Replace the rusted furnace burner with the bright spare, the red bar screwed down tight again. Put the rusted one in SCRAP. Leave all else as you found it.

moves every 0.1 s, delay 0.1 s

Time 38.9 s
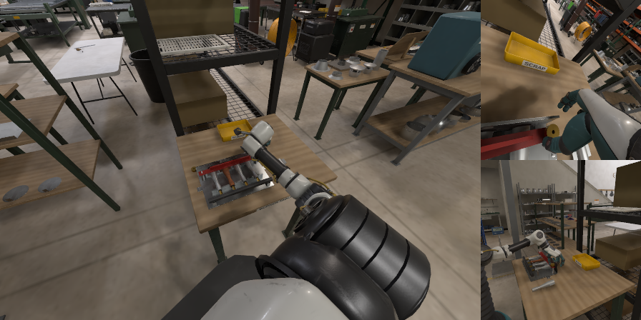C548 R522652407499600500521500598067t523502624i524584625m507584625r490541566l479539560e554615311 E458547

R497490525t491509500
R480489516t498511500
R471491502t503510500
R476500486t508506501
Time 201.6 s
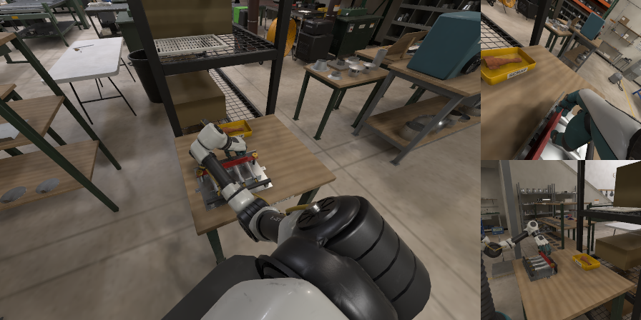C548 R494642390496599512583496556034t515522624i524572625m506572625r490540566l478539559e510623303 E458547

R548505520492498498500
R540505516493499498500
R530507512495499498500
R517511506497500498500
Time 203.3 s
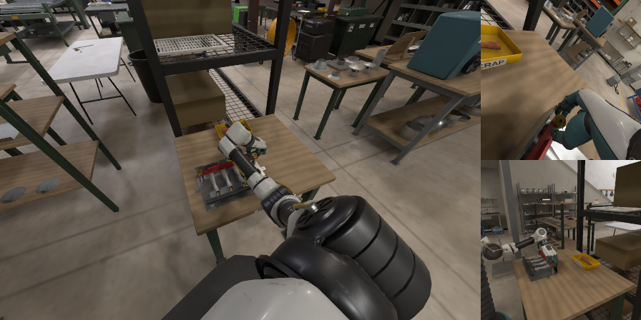C548 R515653399500600500581500559025t515527624i524565626m506568626r490540566l478539559e528620311 E458547

Rt500504500i500500499
hold
Rt500505499i499494499m500495499
Rt502517495i498487497m500489496r500500498l501500498
Rt503526490i497482495m500484494r500500497
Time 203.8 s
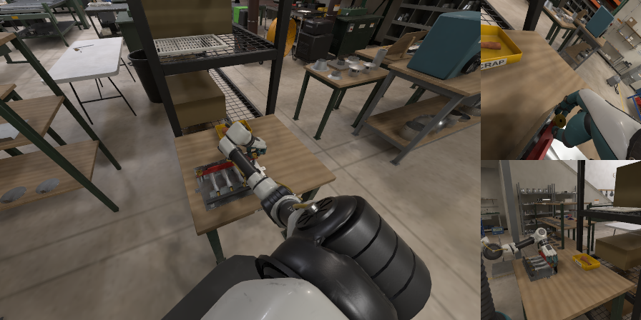C548 R515653399500600500581500559021t515530624i524564626m506567626r490540566l478539559e528620311 E458547

Rt502523491i498486495m500487494l501500497
Rt503524490i498486495r500500497
Rt503525490m499487494r500500497l501500498
R499498499500503500500t503526489i497485494l500500498
R499498499500510500500t503529488i496484494m499485494r500500497l500500498
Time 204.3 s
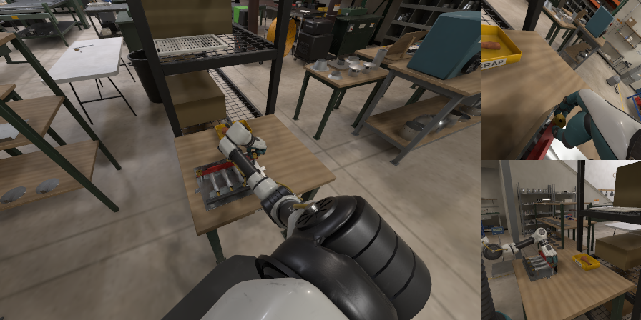C548 R515653399500600500581500558018t515531624i525562625m506565625r490540561l479539556e528620311 E458547

R499498499499515500500t503530488l500500498
R500498498499517500500t505530487m500485493r500501497l500501498
R500498497500517500500i497484494m500484493l500501498
R501498497500517500500
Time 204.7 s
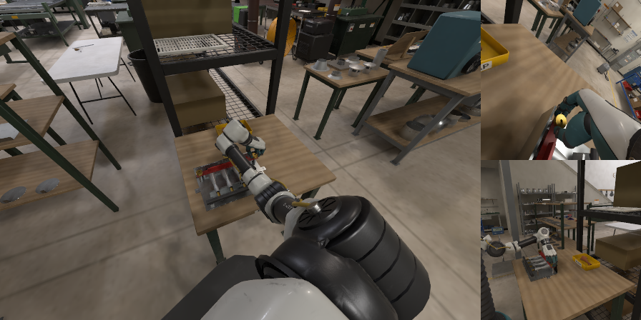C548 R515653399500600500591500541018t511531623i524561625m506566625r490540558l479540553e524618313 E458547

R501498497500517500500t510529488r500501498l500501499
R501498496499517500500
R501498496499513500500t513530487m498482492r500501499l500501499
hold
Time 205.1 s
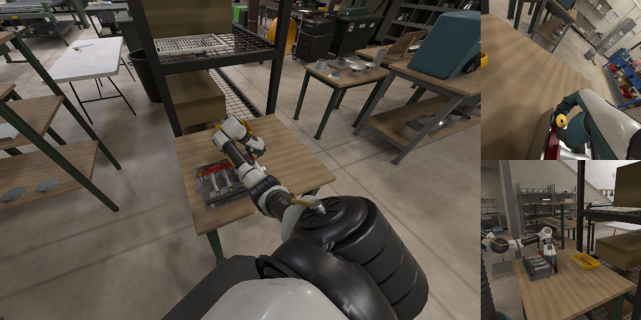C548 R515653399500600500598500520017t508532623i525560625m507567626r490541556l478541552e518614317 E458547

R501498495500503500500t516530487r499502499
hold
R501498495499502500500
Rt504528488i496484494m500479491
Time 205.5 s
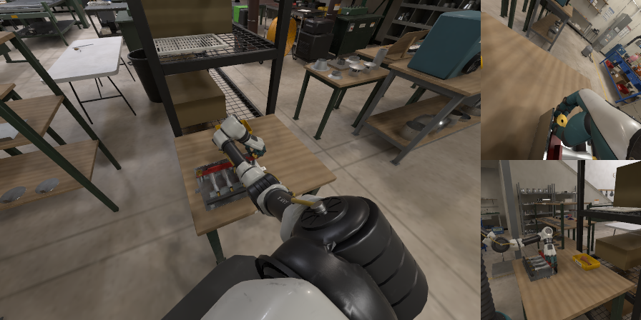C548 R515653399500600501599500517014t519534623i525559625m505567625r490543556l478542551e517613317 E458547

hold
R500497497500500500500
hold
Rt502528488
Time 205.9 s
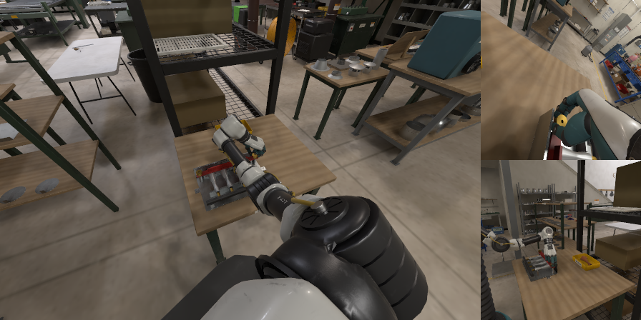C548 R515653399500600500599500517013t519534623i524558625m506566625r490543556l478542551e517613318 E458547

R500498497
Rt501523490i497488495m500483493
Rt501509497i499496499m500493498
Rt501499500i500501500m500501500
Rt501497500i500503500m500503500
Rt500496500i500504500m500504500
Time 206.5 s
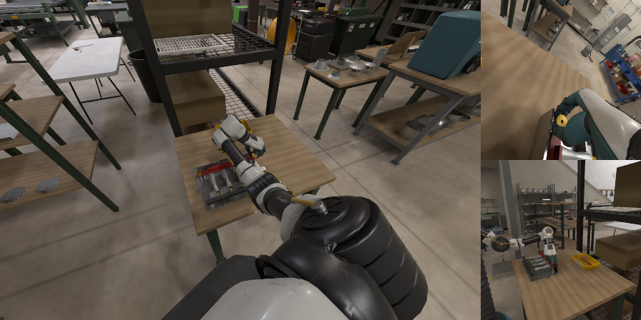C548 R515653399500600501599500517016t519533623i525560625m506567626r490543556l478542551e517613318 E458547

Rt498490500i500512499m500508499r500499502l500500502
Rt497491500i500512499r500498506l500499504
Rt497494501i499510500m500501500r500498504l501498506
Ri499502501m501497500r500499507
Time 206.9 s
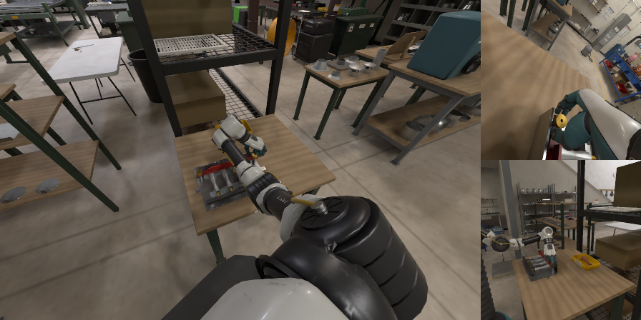C548 R515653399500600500599500517033t518525624i525570625m506575625r490542558l478541553e517613318 E458547

R501498498500497500500r500499505l500500503
R501498496500492500500t499500500i499497500l500500502
R501498496500487500500m500499500r500500502
R500498497500483500500i500499500
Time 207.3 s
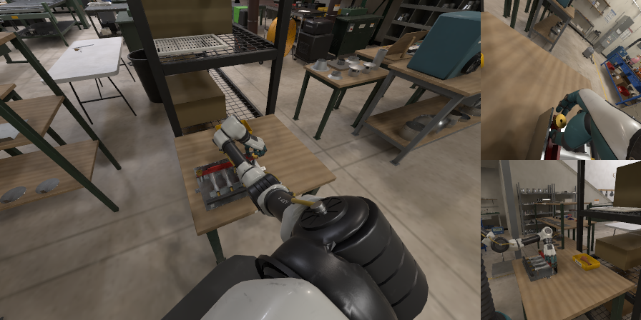C548 R515653399500600500598500521035t516522624i524572626m507572625r490540565l478540558e518614317 E458547

R500498498500482500500l501500501
R500498498500482500500
R500498499500483500500
R500498499500485500500l500499501
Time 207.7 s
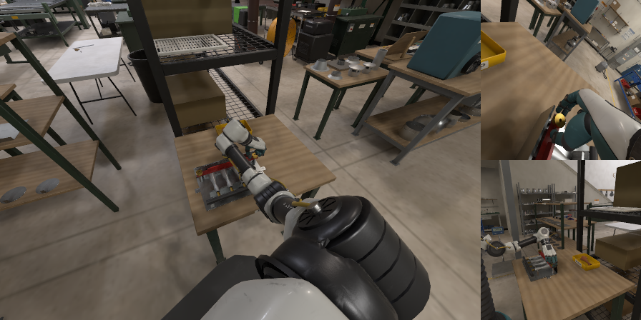C548 R515653398500600500590500544034t515522624i524571626m506572625r490541566l479540559e524618314 E458547

R500498499500490500500
R500498499500494500500
R500499499501497500500
hold
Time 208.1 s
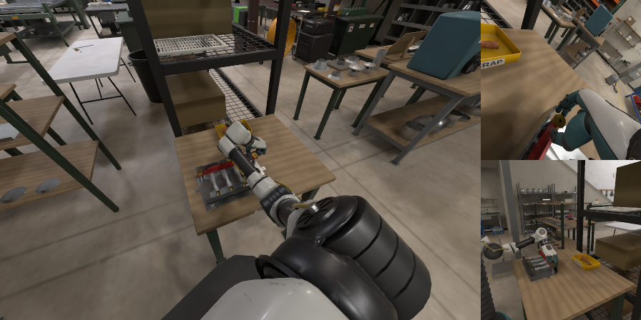C548 R515653399500600499582500558034t515522624i524571626m506572625r490541566l478539560e528620312 E458547

hold
Rt500504500i500494500m500495500
hold
Rt500504500i500494500m500495500
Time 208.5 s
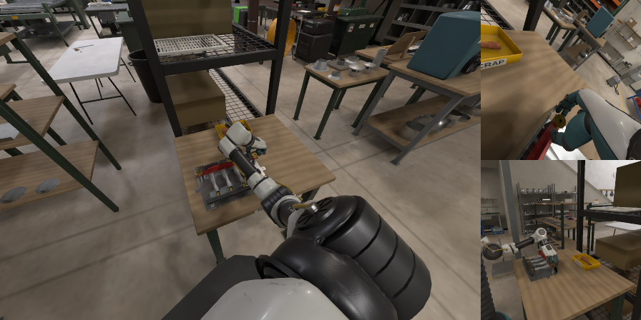C548 R515653399500600500581500559033t515523624i524570626m506571625r490541566l478539560e529620311 E458547

Rt500504500i500494500m500495500
Rt500504500i500494500m500500499
R499498498i500499499m500501499
Rt500499500i499497499m500499499
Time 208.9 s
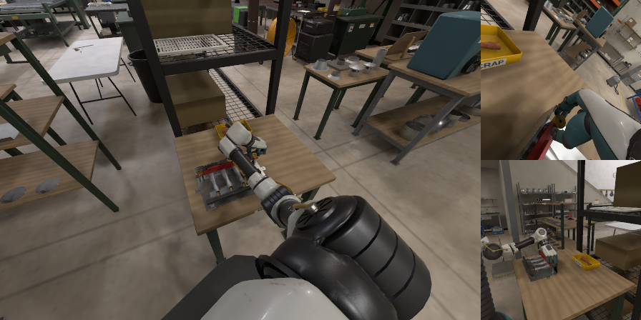C548 R516653399500600500581500559023t515527624i524564626m507566626r490541566l478539560e528620311 E458547

Rt501510497i498492497m500492498r500500499l501500499
Rt502522493i498484496m499486496r500500497l501500497
Rt503532487i497480493m499482493
Rr500500497l501500497
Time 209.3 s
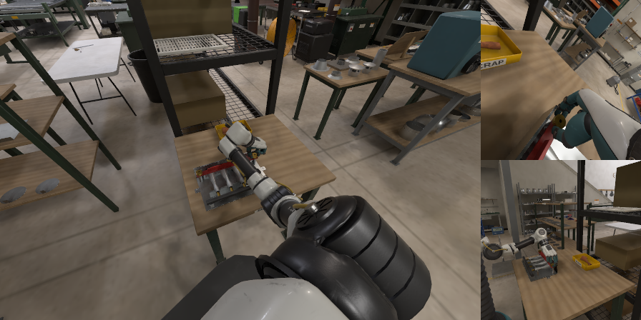C548 R515653399500600500581500559019t516530624i524562626m506565625r490540564l479539558e528620311 E458547

Rt503531487r500500497l501501497
hold
R499498499500505500500i496481493r500500497l500500498
R499498499500512500500r500501497l500500498
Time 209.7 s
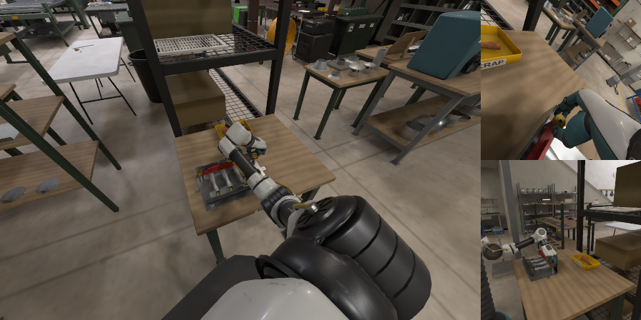C548 R515653399500600500581499558018t515531624i525562626m506565625r490540561l479540555e528620311 E458547

R499498498500516500500t503529489i496483494m499485494l500500498
R500498498499517500500t505529487m499484493r500501497l500501498
R500498497499517500500t507531487i496482493m499483493
R500498497500518500500t509531487m500482492r500501498l500501499
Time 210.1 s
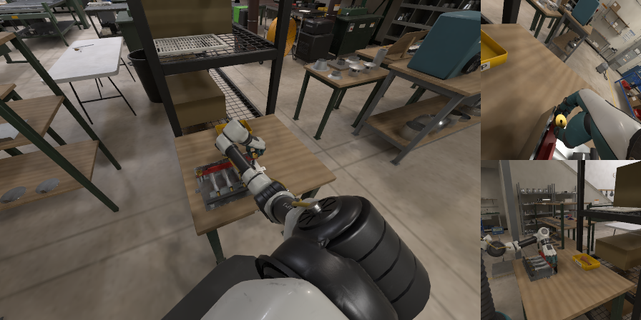C548 R515653399500600500592500540017t511531623i524561626m505565625r490541557l479540552e523618313 E458547

R500498496500518500500l500501499
R501498496500517500500
R501498495499512500500t514531487r499501499l500501499
R500498495
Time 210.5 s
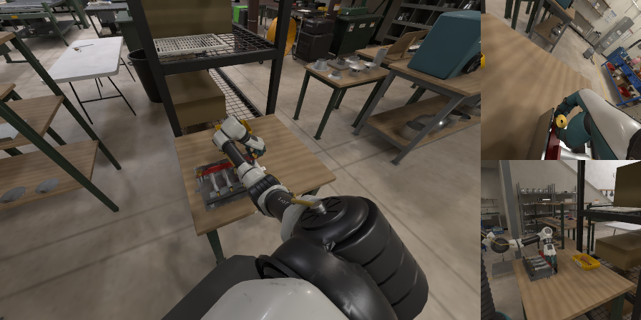C548 R515653399500600501598499518017t508531623i524560626m506566625r490542556l478541551e518614317 E458547

hold
Rt515531487r500501500
hold
R500497498500500500500t516531487
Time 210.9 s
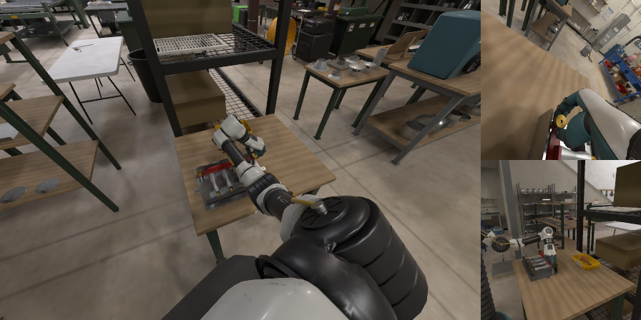C548 R515653399500600500599500516017t509531623i524560626m506566625r490543556l478542551e517613318 E458547

hold
Rt517532486
hold
R500498499500500500500
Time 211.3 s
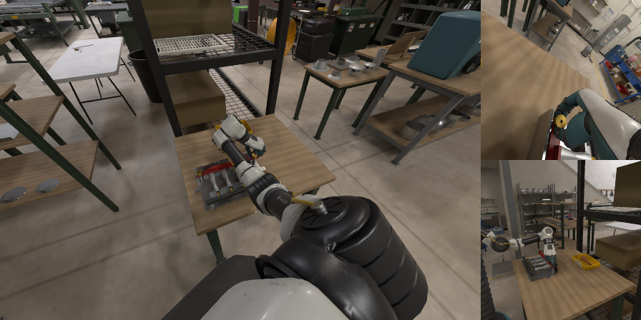C548 R515653399500600500598499517017t510531624i524560626m506566625r490543556l478542551e517613318 E458547

hold
hold
Rt517532485i496482492m499481491
Rt514525491i497486495m499486494
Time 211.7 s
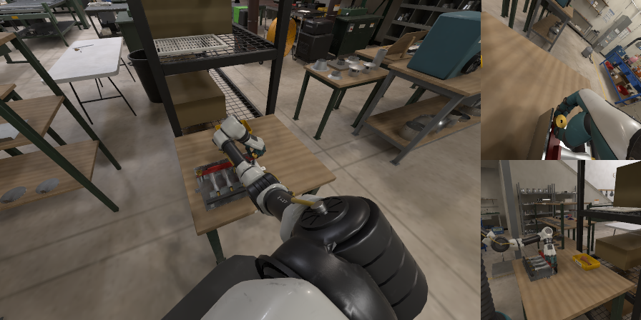C548 R515653399501600500598499518017t511530624i524560626m506566625r490543556l478542551e517613318 E458547

Rt505509498i499495498m500495498
Rt490495500i501503500m501501500
Rt487490502i501506501m501504501
Rt489489501i500508501m500506500
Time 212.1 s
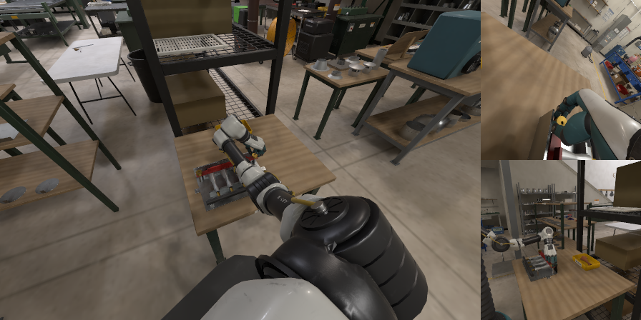C548 R515653400501600501598499517014t522534623i524560625m506566625r490543556l478542551e517613318 E458547

Rt493484500i501516500m500513499r500498503l501498504
Rt499488500i500516499r500499503l500499503
Rt501494500i500509499m500504500r500498507l501498506
Rt503500500i499502500m500498500r500499503
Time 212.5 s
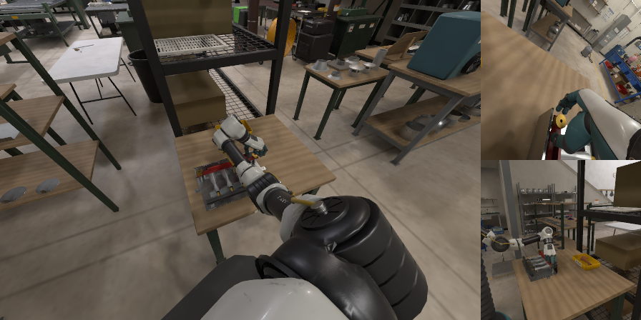C548 R515653399500600500598499517045t512517624i525576625m506579625r490542559l478540554e517613319 E458547

Ri499498501r500500502l500500502
R500498498m500498500r500500502l500500502
R500496496500496500500i500499500
R500494495500491501500l501499503
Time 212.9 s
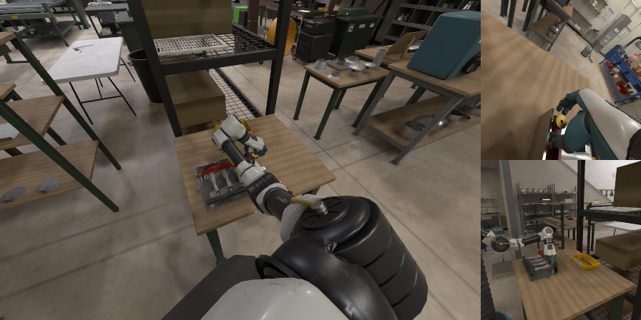C548 R515653399500600500598500518042t515518624i524576626m506576625r490541563l478540557e517613318 E458547

R500489496500485501500t500500501r500500502
R500484498500482500500
R499480498501480499500
R497479497502480499500r500499501
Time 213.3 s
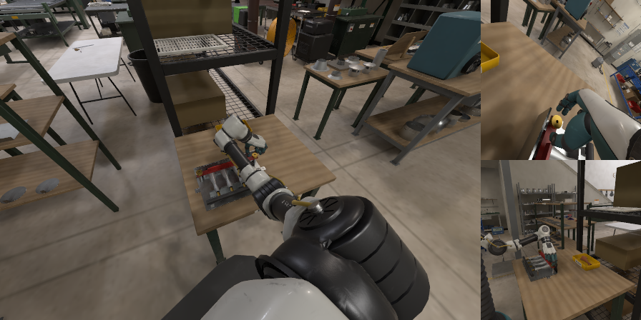C548 R515649399500600500592500538042t515518625i524575625m506575625r490541565l479539560e522616316 E458547

R494480494504480499500
R491481491505481499500
R489482489507481498500
R488483488508481498500
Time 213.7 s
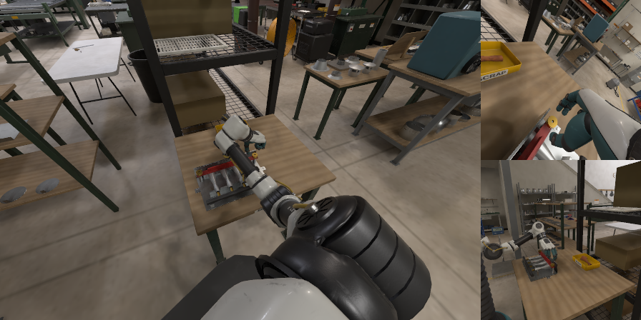C548 R513641397501600506578496562042t515518625i524575625m506575625r490540566l479539560e528620311 E458547

R487484488508482499500
R487484488508482499500
R487485489508481498500
R487486488507481498500
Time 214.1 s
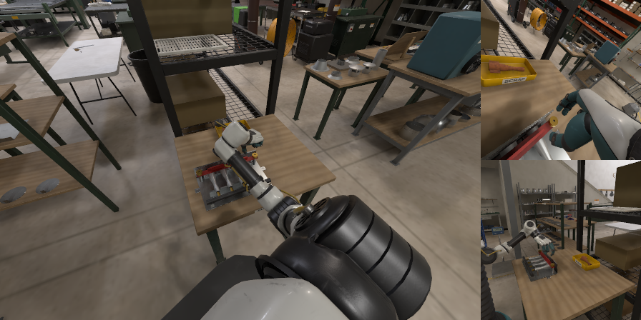C548 R508635393500598518559486579042t515518625i524575625m506575625r490540566l479539560e533624305 E458547

R486486488506481498500
R486487488506481498500
R486488489506480498500
R487489489505480498500
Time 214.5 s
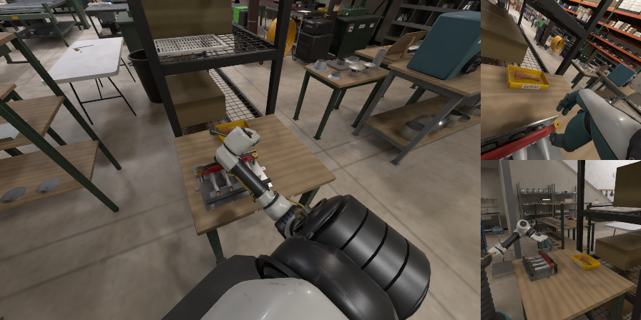C548 R502630389498596526535476591042t515518625i524575625m506575625r490540566l479539560e539627299 E458547

R487490489504480498500
R486491489504480497500
R486491489504481497500
R487491489503482498500
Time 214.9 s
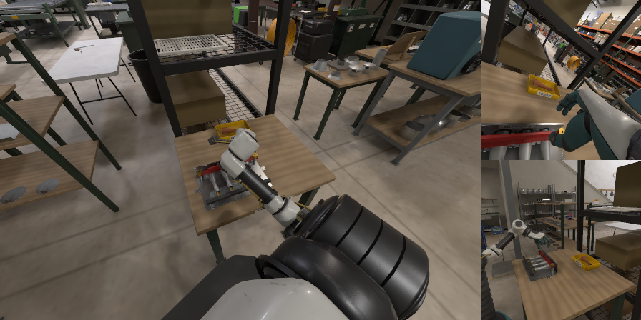C548 R496627385493595531507470595042t515518625i524575625m506575625r490540566l479539560e546627295 E458547

R490493492502486498500
R492495494502490499500
R495497497501494499500
R497497498501497500500
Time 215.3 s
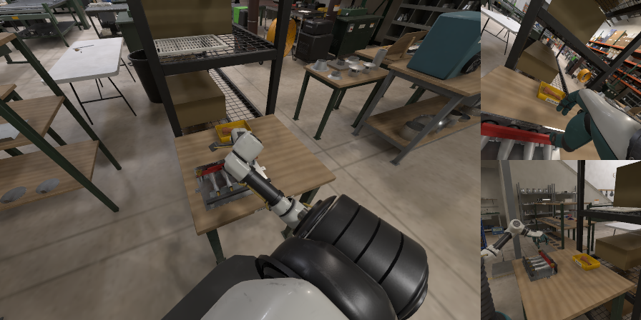C548 R493625382490594532490467594042t515518625i524575625m506575625r490540566l479539560e551626295 E458547

hold
hold
R499499499
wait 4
R498499500
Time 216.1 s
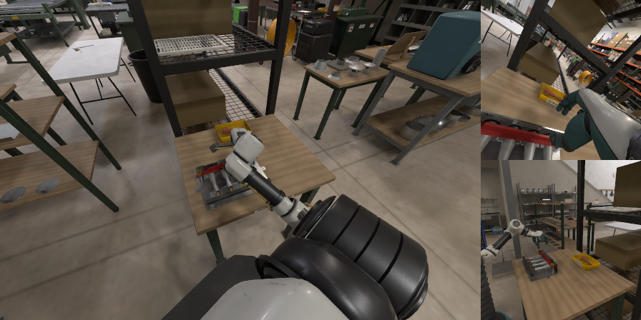C548 R493624382489594533488466593042t515518625i524575625m506575625r490540566l479539560e552626294 E458547

hold
hold
R499499499
hold
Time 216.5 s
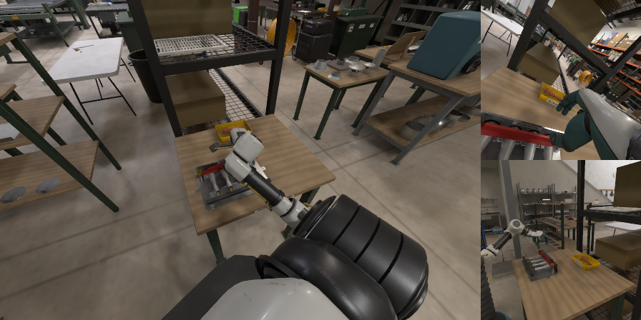C548 R492625382489594533488466593042t515518625i524575625m506575625r490540566l479539560e552626294 E458547

hold
hold
hold
hold
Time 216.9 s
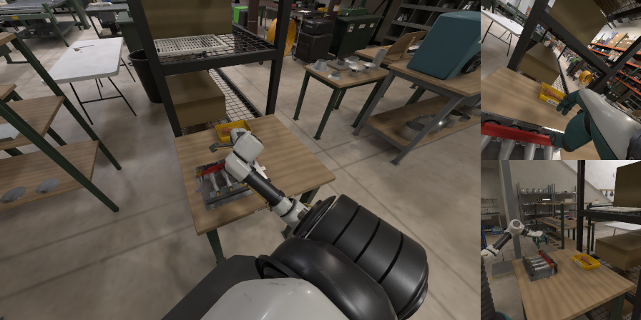C548 R492625382489594533488466593042t515518625i524575625m506575625r490540566l479539560e552626294 E458547

hold
hold
hold
hold
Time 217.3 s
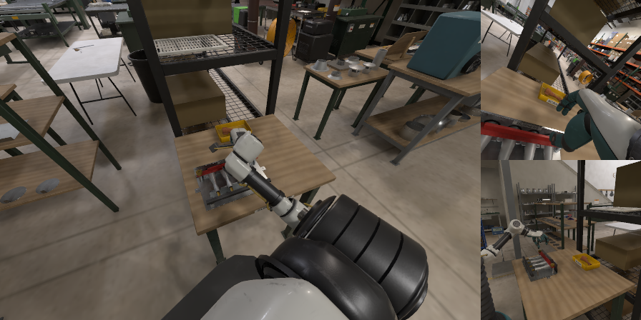C548 R492625382489594533488466593042t515518625i524575625m506575625r490540566l479539560e552626294 E458547

done
